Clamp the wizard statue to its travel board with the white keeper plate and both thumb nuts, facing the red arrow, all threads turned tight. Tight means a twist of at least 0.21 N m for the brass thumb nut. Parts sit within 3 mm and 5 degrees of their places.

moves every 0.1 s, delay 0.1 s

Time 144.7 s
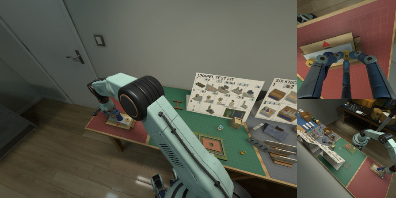C548 R435649348500600500440500580017t500483647i514508647m486508646e497553297

R500507500500515500500
R499507499500548499500
R499507499499560499500i500501500m498502502
R500506500499560500500i500502500m498502502
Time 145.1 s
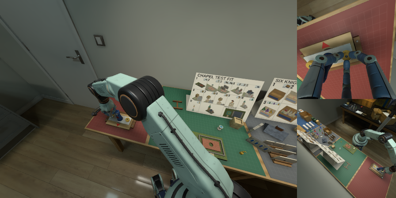C548 R434649348500600501464499593016t500483646i514507647m487508645e497553297

R500504499500560500500m497501503
R500501499500533499500i500502500
R500498499499486500500m495501503
R500498500499454500500
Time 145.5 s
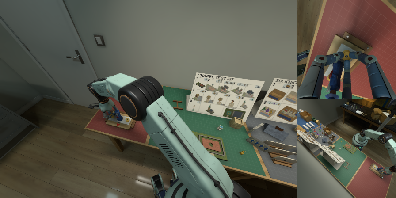C548 R435649348500600500521500598016t500483646i514509647m488509646e497553297

R501499500499442500500m495500502
R500500500500454501500i500499500m499499500
R500500500500479501500m502499499
hold
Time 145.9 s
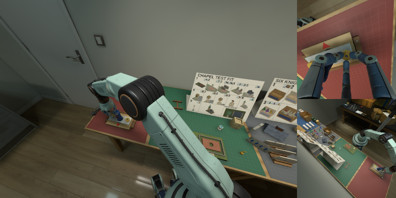C548 R435649348500600500453500588019t500483646i514509647m483509648e497553297

hold
hold
R500502500500475500500
R500503500500458500500
R500505500500492500500
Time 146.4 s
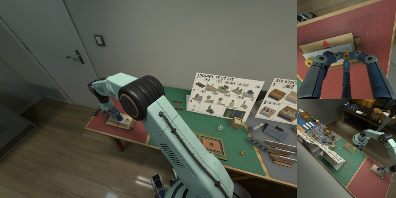C548 R435649348500600500439500579017t500483646i514508647m485509647e497553297

R500506500500536500500
R500506500500555499500
R500505499499559499500i500501500
R500504499500561500500
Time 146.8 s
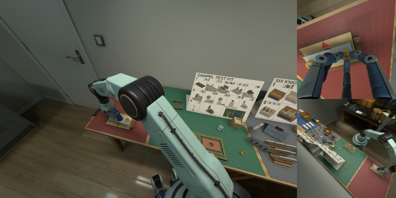C548 R435650349500600501463499593017t500483646i515507646m487509646e497553298

R500502499500553500500t500500501
R500499499499510500500m498499501
R500497500499466500500m498498501
R500497500500446500500m499498500
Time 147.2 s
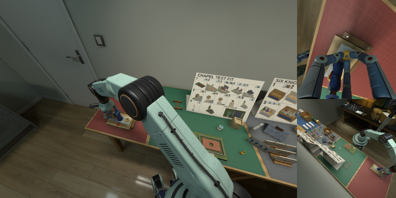C548 R435649348500600500521500598017t500483647i515508646m486509647e497553297

R500498500500442500500m500500499
R500501500500441500500
R500504500499449500500
R500506500499491500500
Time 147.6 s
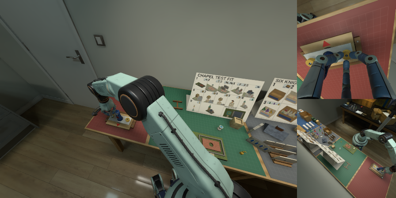C548 R435649348500600500440500580018t500483647i515508646m485508646e497553297

R499507500500535500500m500501501
R500507499500555500500
R500506499500559500500
R499504499500561499500
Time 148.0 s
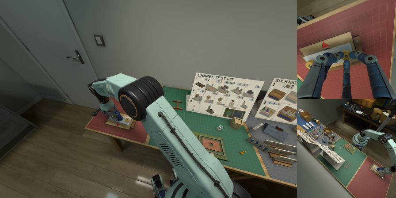C548 R435650349500600500463500593017t500484647i515508646m487509645e496553298

R499502499500552499500t500500499m497500503
R500500499499510500500
R500498499499467501500
R500498499500446501500m496499502
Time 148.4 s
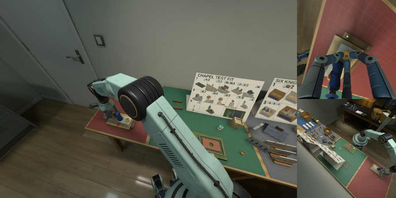C548 R435649348500600500520500598017t500484646i515508646m487509646e497553297

R500499500500442500500m498500501
R500501500499442500500m500500499
R500504500499449500500t500500501m501500499
R500506500500492500500m501500499
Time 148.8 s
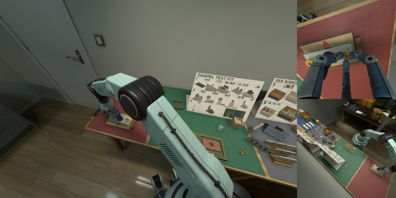C548 R435649348500600500439500580018t500484646i515508646m484508648e497553297

R500506500500536500500
R500506499500555500500
R500505499500560500500
R500504499500560499500
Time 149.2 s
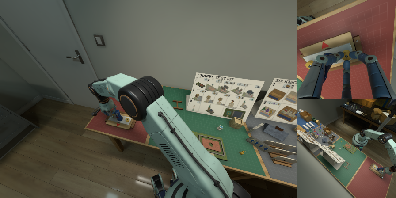C548 R435650348500600500464500593017t500484647i515508646m486509646e497553298

R499502500500551499500t500499500i499500500
R499499500499510500500
R500497499499467501500
R500497500500446501500
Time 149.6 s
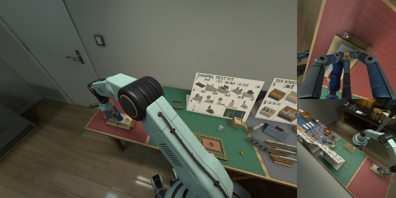C548 R435649348500600500521500598018t500483647i515508646m485509647e497553298

R500498500500441500500
R500501500500440500500
R500504500500450500500
R500506500500491500500
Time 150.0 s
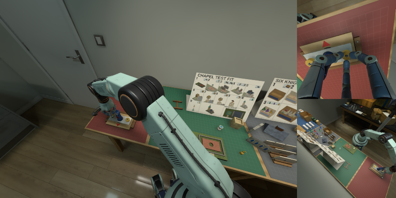C548 R435649348500600500440500580018t500483647i514508646m485508647e497553297

R500506500500535500500
R500506499500556500500
R500505499499560499500t500501500
R500504499499559499500
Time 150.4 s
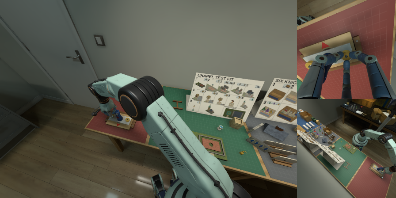C548 R435650348500600501465499594018t500483647i514508646m486509646e497553297

R500502499500552500500
R500499499500510500500
R500497499499467500500i500501501
R500497500499446500500
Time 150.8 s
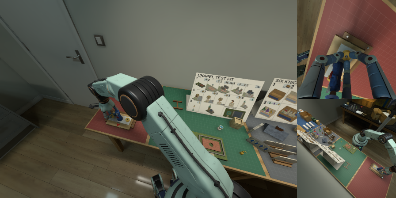C548 R435649348500600500521500598017t500484647i514508646m485509647e497553297

R500498500500442501500
R500501500500441501500i500499500
R500504500500450500500i500499499
R500506500500490500500
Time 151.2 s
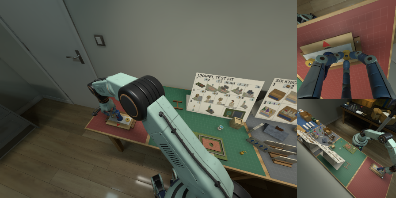C548 R435649348500600500440500580018t500484647i515509647m485508647e497553297

R500506500500535500500
R500506500500555499500i500501500
R500505500499560499500t500499500
R500504499499560500500i499502501
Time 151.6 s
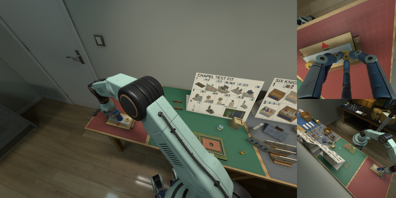C548 R434650348500600501464499593017t500484647i515507646m486509646e496553298

R500502499500551500500
R500499499500510499500
R500497500500467500500
R500497500499446501500i499501500
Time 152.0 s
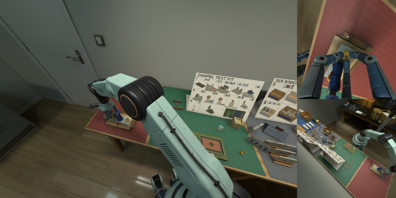C548 R435649348500600500521500598018t500483647i515509647m485509647e497553297

R501498500499446500500i500500499
R500500500500467500500i500499500
R500500500500489500500
R500500500500498500500
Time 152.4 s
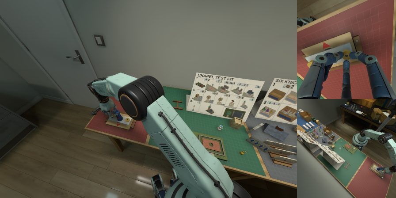C548 R435649348500600500454500589018t500483647i514509646m485508647e497553297

hold
R500500500500496500500
R500502500500476500500
R500504500500462500500
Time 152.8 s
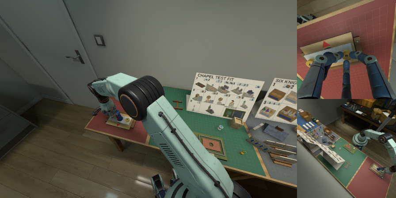C548 R435649348500600500450500586018t500483647i514508647m485508647e497553297

R499506500500492500500
R499506500500534500500
R500506499500555500500t500501500i500501500
R501505499500561499500
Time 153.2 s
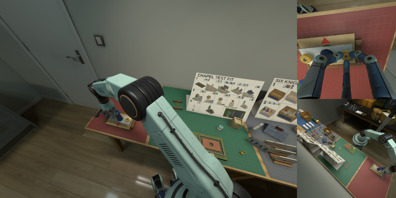C548 R434650348500600500444500583018t500483647i515507647m485509646e496554298

R500504499500561499500
R500501499500552500500
R500499499499510500500i499501500
R500497500499466500500i499501500
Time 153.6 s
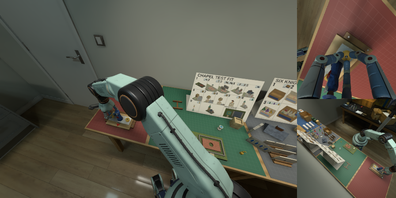C548 R435650348500600500525500597018t500484647i515508647m486510647e497553297

R500497500500446500500
R500498500500441501500
R500501500499442501500
R500504500499450500500
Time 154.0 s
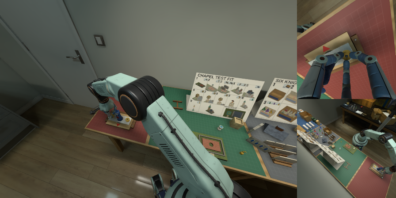C548 R435649348500600500459500591017t500484647i514509647m485508647e497553297

R500506500500490500500
R500506500501535500500
R500506499500556499500
R499506499500561499500t500499500i500499500
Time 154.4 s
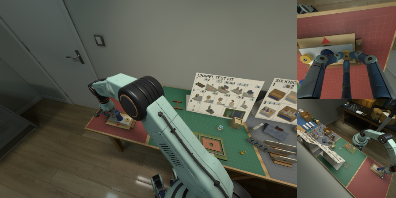C548 R435650348500600500444499583017t500484646i514509647m486508646e497553298

R499504500500561500500
R500502499500551500500
R500499499499510500500
R500496499499467500500
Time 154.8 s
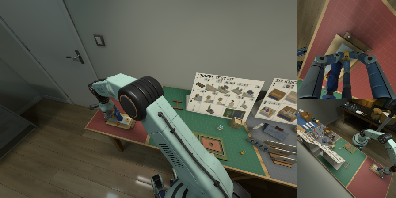C548 R435650348500600500525500597017t500484646i515508647m486509646e497553297

R500497500500446500500
R500499500500442501500
R500502500500441501500
R500504500500450500500
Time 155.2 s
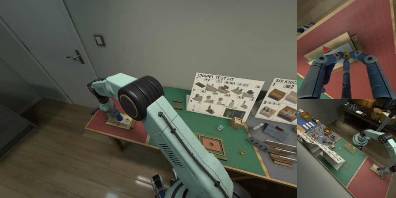C548 R435649348500600500459500591018t500483646i515508647m485508647e497553297

R500505500500491500500
R500506500500535500500
R500506500500556499500m501501500
R500505499499559499500
